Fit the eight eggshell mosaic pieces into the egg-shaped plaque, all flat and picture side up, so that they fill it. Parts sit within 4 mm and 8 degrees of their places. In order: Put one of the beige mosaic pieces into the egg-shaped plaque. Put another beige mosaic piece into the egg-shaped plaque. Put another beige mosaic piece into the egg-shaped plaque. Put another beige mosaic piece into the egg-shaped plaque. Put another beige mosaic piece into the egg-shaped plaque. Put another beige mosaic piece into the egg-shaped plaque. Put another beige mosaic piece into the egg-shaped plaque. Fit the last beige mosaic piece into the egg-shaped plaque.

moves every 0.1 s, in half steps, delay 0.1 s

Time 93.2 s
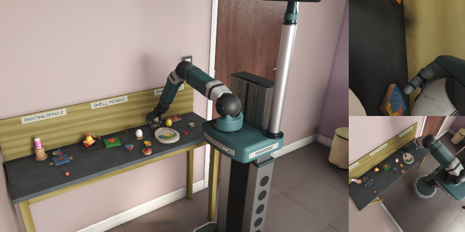C524 R465723708518587546407500536031t515515625i515579625m506543574e516606632

hold
hold
hold
Rt500505500i500495500
hold
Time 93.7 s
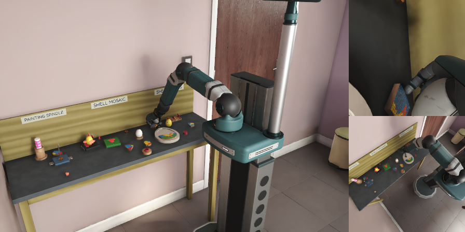C524 R465725708518587546407500536031t515515625i515579625m506543574e515608632

Rt500505500i500495500
Rt500504500i500495500
Rt500504500i500495500
Rt500502500i501498500
Rt500506499i501495499m500500498
Ri501494499m500500497
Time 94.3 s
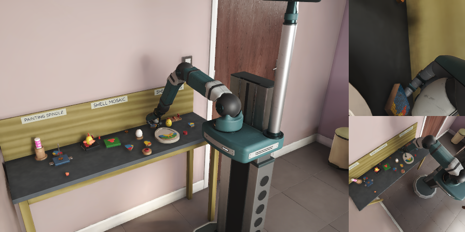C524 R465725708518587546407500536023t515520625i515573626m506543574e515608632

Rt500508499i500492499m500500497
Rm500500497
Rm500500497
Rm500500497
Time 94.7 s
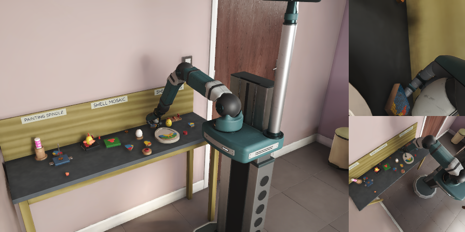C524 R465725708518587546407500536022t515521625i515572626m506543571e515608632

hold
R499492499m500500497
R499476499
R496464493500498500500
R489462486m500501498
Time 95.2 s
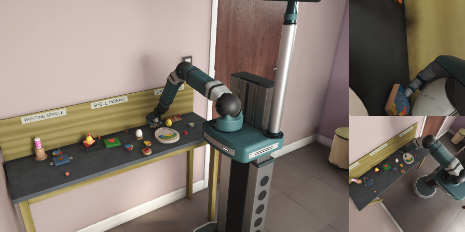C524 R465722708518587546407500536022t515521625i515572626m506543566e516606632

R482460476500496500500
R472448465500492500500
R461438454500490500500
R455434444500488500500
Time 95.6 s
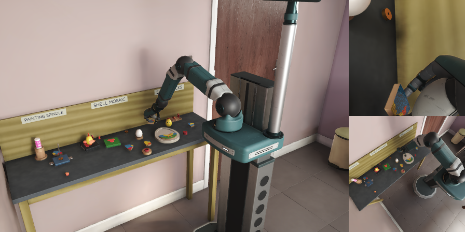C524 R461713703516587547406500533022t515521625i515572626m506544564e515597628

R449440435500486500500
R444452429499484499500
R438468424499484499500
R434484419500482500500
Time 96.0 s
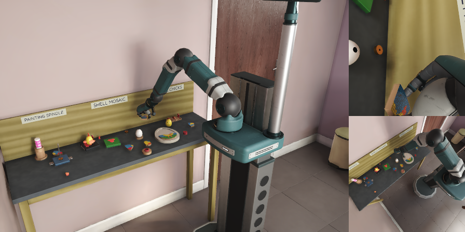C524 R451700689512586549403500523022t515521625i515572626m506544564e513586619

R432496418500482500500
R432500418500482500500
R437500419500482500500
R439500422500484500500
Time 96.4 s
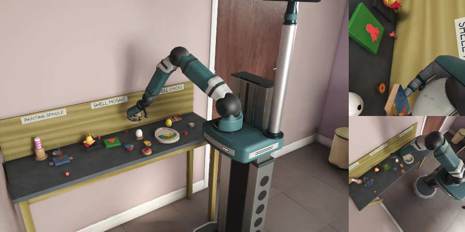C524 R437698672505586550400500510022t515521625i515572626m506544564e507583610

R448500434499486501500
R459500451500490500500
R474500470500494500500
R489500486
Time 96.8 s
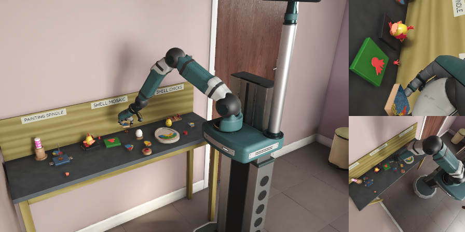C524 R426698658500586550400500499022t515521625i515572626m506544564e503583604

hold
hold
R500500500500500500500
B498500500
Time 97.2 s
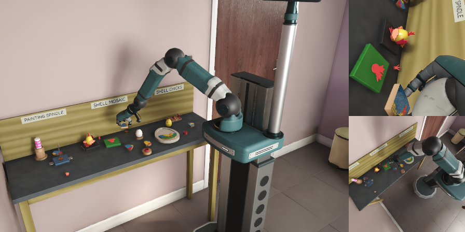C524 R425698656499587550400500498022t515521625i515572626m506544564e502583604

B491500500
B481500500
B470500500
R503498500 B461500500
